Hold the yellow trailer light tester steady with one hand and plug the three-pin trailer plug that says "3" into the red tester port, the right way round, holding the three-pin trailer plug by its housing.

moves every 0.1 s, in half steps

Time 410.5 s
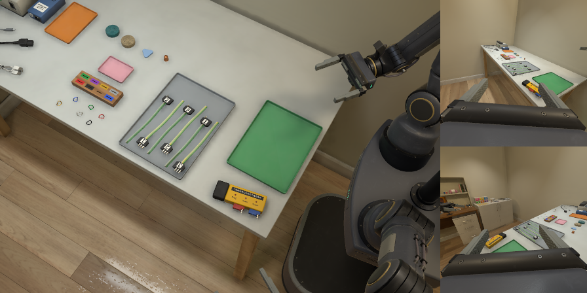C561 R586766452407510465464498593110e670688467 L521777313457519588590496544110e588708294

R502500502 L502498502500500500460
L497500504498498498460
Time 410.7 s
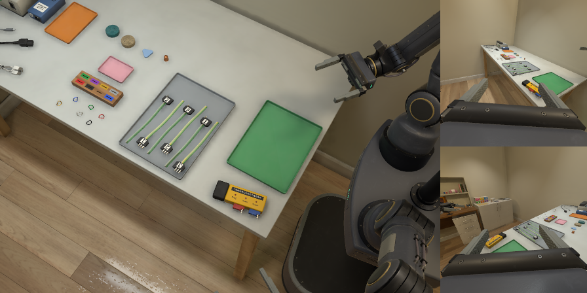C561 R586766452407510465464498593110e670688467 L521777313457519588590496544110e588708294

L487506512498496496460
L473514524493492493500
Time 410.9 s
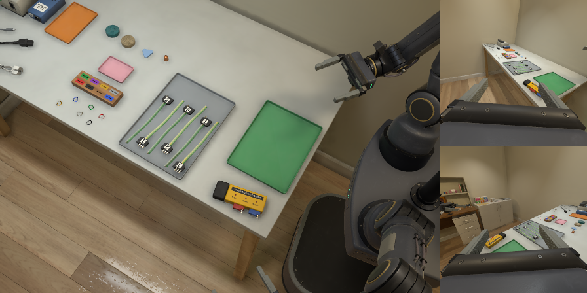C561 R586766452407510465464498593110e670688467 L519779315456522587589495546110e588708295

R502498500 L454524538488488487500
L438532552486482484500
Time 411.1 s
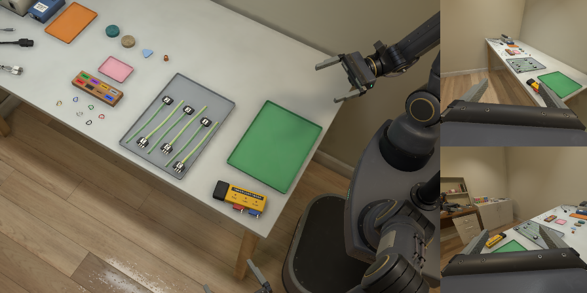C561 R586766452407510465464498593110e670688466 L513782320453528584586492551110e587707297

L428538557484478482500
L425540562481476480500
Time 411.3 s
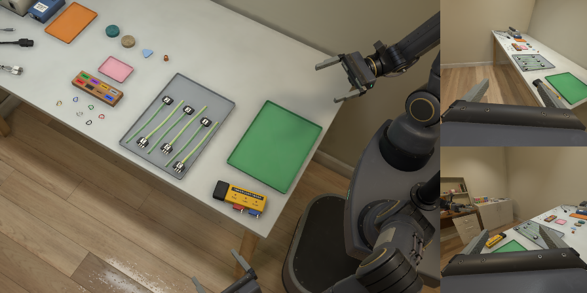C561 R586766452407510465464498593110e670688466 L506785325450535579582490557106e584707299

L427538565483476480460
L428536569483472480460
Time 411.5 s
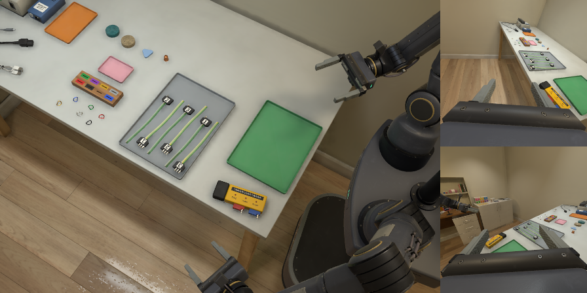C561 R586766452407510465464498593110e670688466 L496791334445545570574487566070e581707303

L430534569484470482460
L430534573486470484460
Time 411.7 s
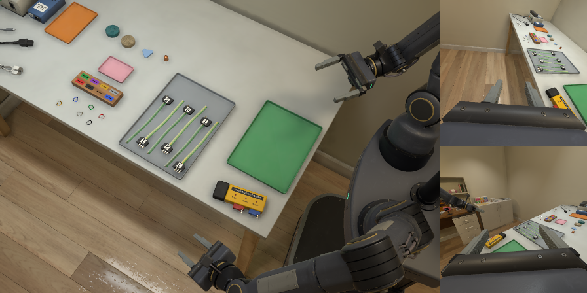C561 R586766452407510465464498593110e670688466 L488795342441553561565486575042e578706307

L436532570488468485473
L442530572488466485500
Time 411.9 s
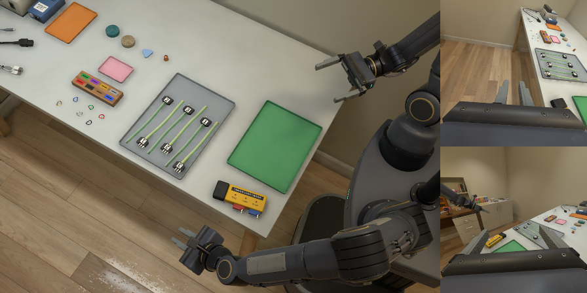C561 R586766452407510465464498593110e670688466 L481799350438559551555486582022e573708311

L449528573490466487500
L451528577491464489500
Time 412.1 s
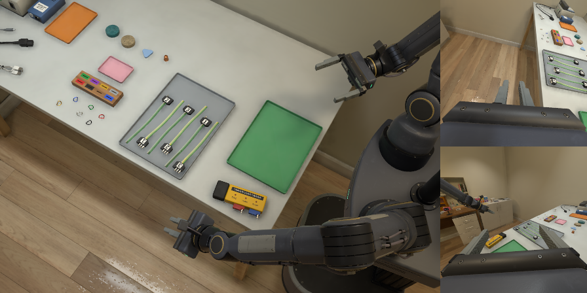C561 R586766452407510465464498593110e670688466 L475802358435564541543487589022e568709316

L457526574491464489500
L465524575493464489500e452538536
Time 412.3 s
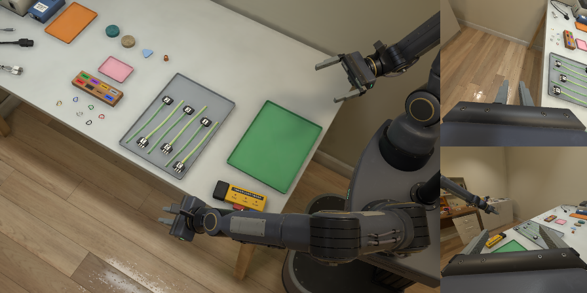C561 R586766452407510465464498593110e670688466 L470805366433568530530488595022e563712321

L471522574495464493500
L476520569495464495500
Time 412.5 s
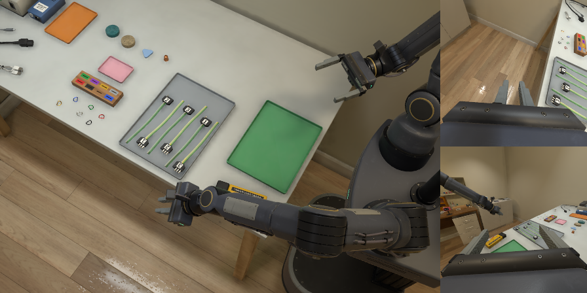C561 R586766452407510465464498593110e670688466 L468807372432570522520489597022e558717325

L483522573495464495500
L490520570496464497500
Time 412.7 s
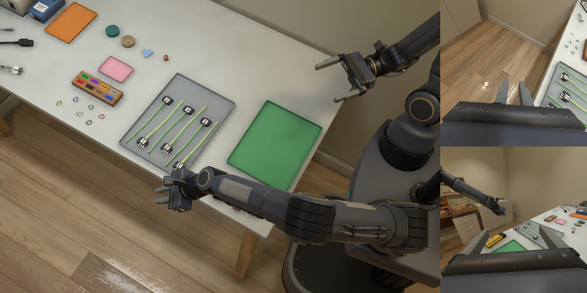C561 R586766452407510465464498593110e670688466 L465811382431572508503491600022e554721333

L497520571496462497500
L503518570496462497500
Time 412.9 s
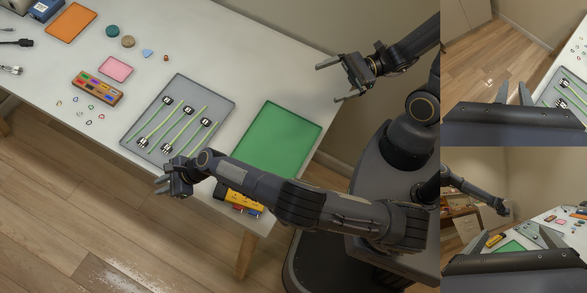C561 R586766452407510465464498593110e670688466 L465813390432573497488493599022e550724342

L510518567496464499500
L518516564496464500500
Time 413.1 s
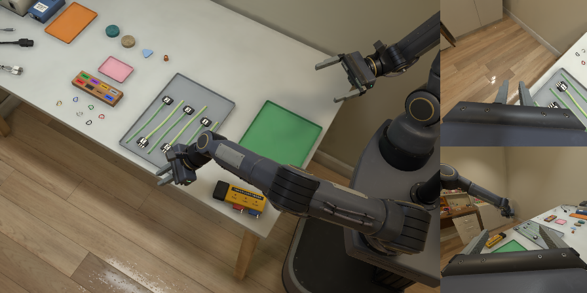C561 R586766452407510465464498593110e670688466 L466815398434574487474494596022e548729352

L522514562496464500500
L526516565494462501500
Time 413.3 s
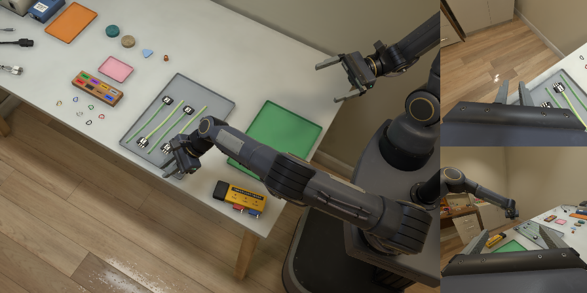C561 R586766452407510465464498593110e670688466 L469817405436573476461496592022e548733362

L532518563494462503500
L538518560495464505500
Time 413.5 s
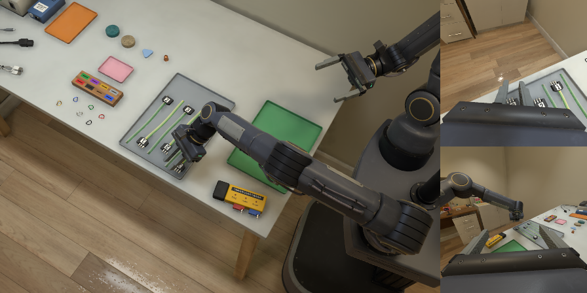C561 R586766452407510465464498593110e670688466 L473819412440572465448497585022e549740373

L541518557495464505500
L543518553494466503500
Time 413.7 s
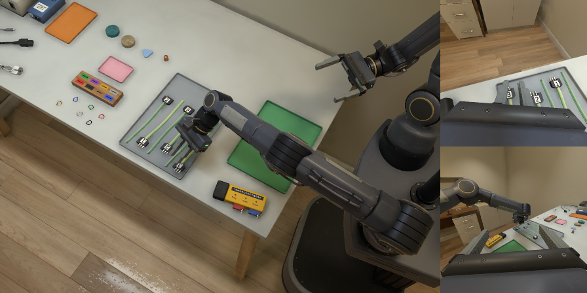C561 R586766452407510465464498593110e670688466 L476821417443571458439498579022e551747383

L542516547494470503500
L532512534496478502500
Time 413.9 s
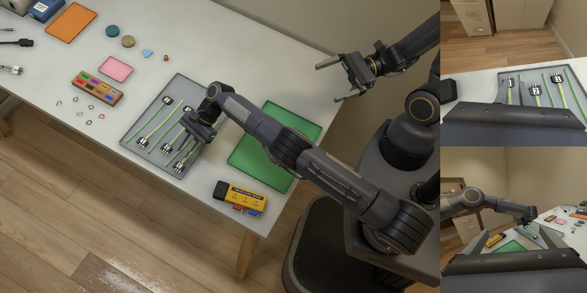C561 R586766452407510465464498593110e670688466 L481823422448569450430499571022e555755392

L521506520498486502500
L511502509
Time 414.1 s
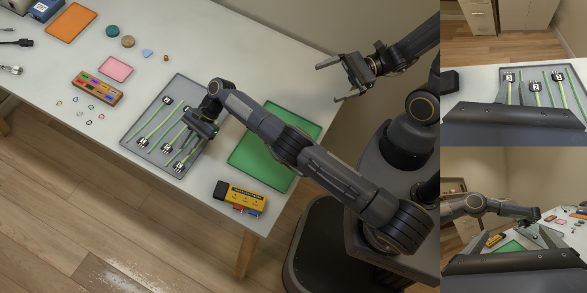C561 R586766452407510465464498593110e670688466 L483824425451568446426499567022e558761397

L504500501498498500500
hold
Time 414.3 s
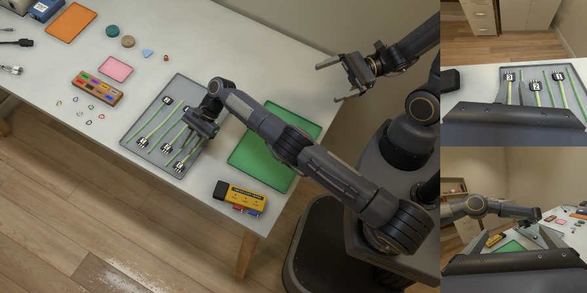C561 R586766452407510465464498593110e670688466 L483824426451568445425500566022e558762398

hold
hold
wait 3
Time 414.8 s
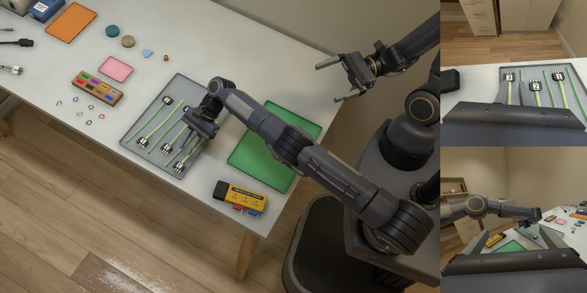C561 R586766452407510465464498593110e670688466 L483824426451568445425500567022e559763398

L503498496
hold
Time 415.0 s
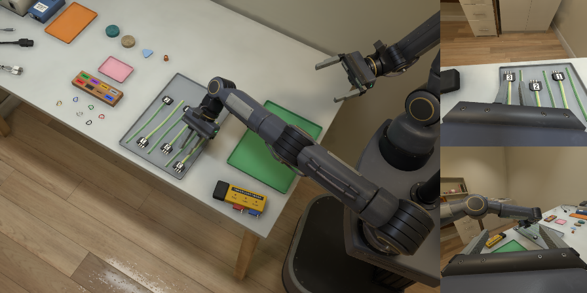C561 R586766452407510465464498593110e670688466 L483824426451568445425500567022e558762398

hold
hold
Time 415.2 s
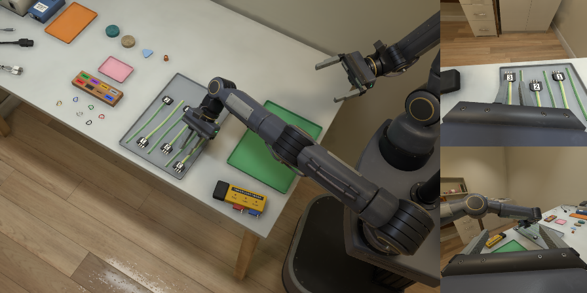C561 R586766452407510465464498593110e670688466 L483824425451568445425500567022e558762398

L499504494
L497512488
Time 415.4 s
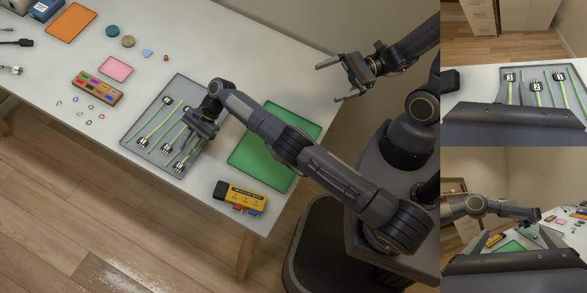C561 R586766452407510465464498593110e670688466 L483824425451568445425500567022e558762397

L494524481502498500500
L493532477
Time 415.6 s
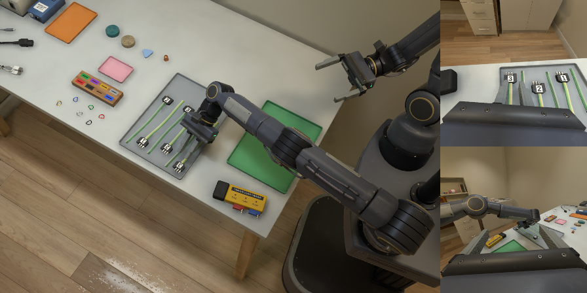C561 R586766452407510465464498593110e670688466 L482828423452568445425499566022e557763396

L493532479
L496528486
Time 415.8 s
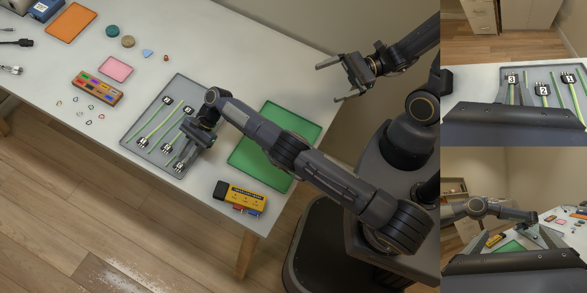C561 R586766452407510465464498593110e670688466 L481831421452568446425499566022e556764395

L499518490
L498510496
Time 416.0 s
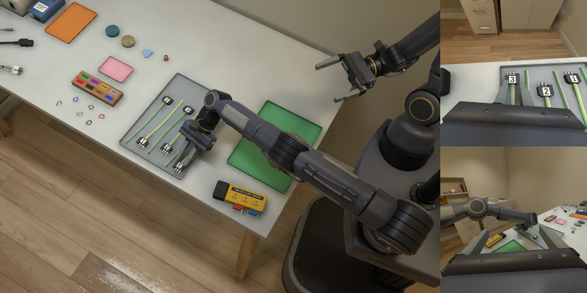C561 R586766452407510465464498593110e670688466 L481833420452568445425499566022e556766395

L492504503
L489502507
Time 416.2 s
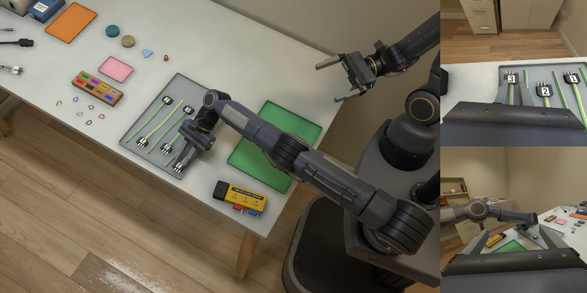C561 R586766452407510465464498593110e670688466 L480833421452568445425499566022e557768396

L489500505
L494500503500502502517
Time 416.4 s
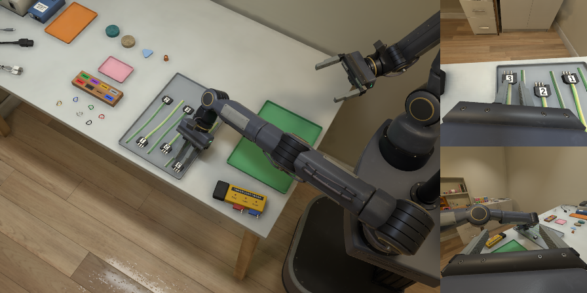C561 R586766452407510465464498593110e670688466 L479834422452568445425500566022e559773398

L500500500500500502500
L502498498
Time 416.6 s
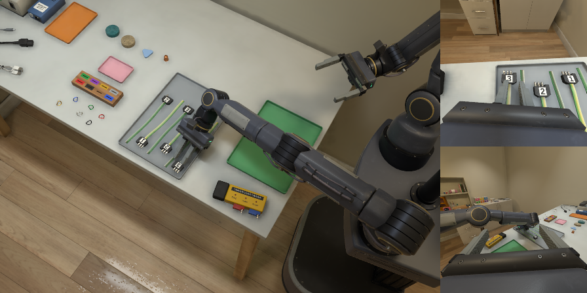C561 R586766452407510465464498593110e670688466 L479834422451568445425499566022e559773398

L507496493502500500500
L511492489
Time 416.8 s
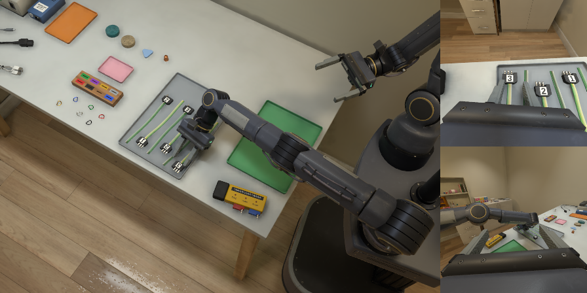C561 R586766452407510465464498593110e670688466 L480833421451568446425499566039e558771397

L509492489
L505496493
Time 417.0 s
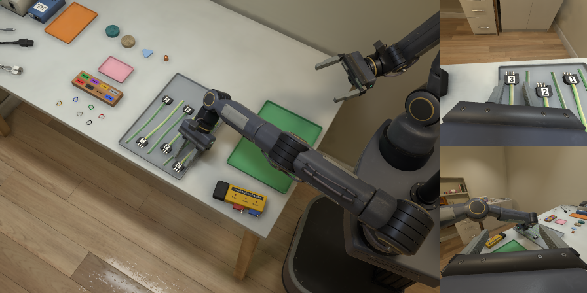C561 R586766452407510465464498593110e670688466 L480833421451568446425499566039e556767395

hold
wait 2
L500500498500502500483
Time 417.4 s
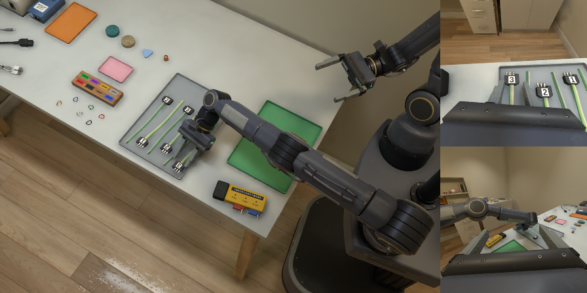C561 R586766452407510465464498593110e670688466 L480833420451569446425499566039e556766395

L498502500498506500500
L496504502
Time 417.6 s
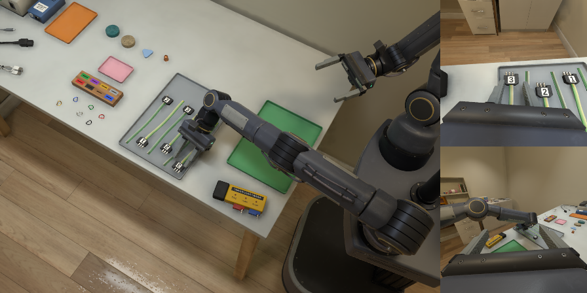C561 R586766452407510465464498593110e670688466 L480833420451568446426499567039e556766395

L496504502
L494500503
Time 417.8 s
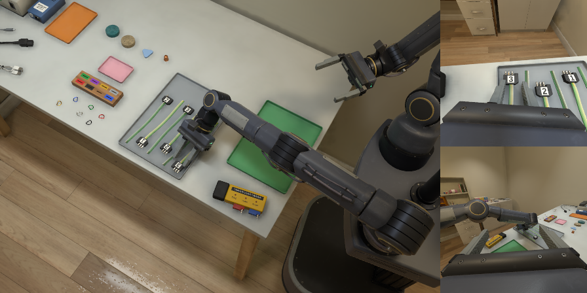C561 R586766452407510465464498593110e670688466 L479834421450568446426499568027e557768396

L492500503
L496500502
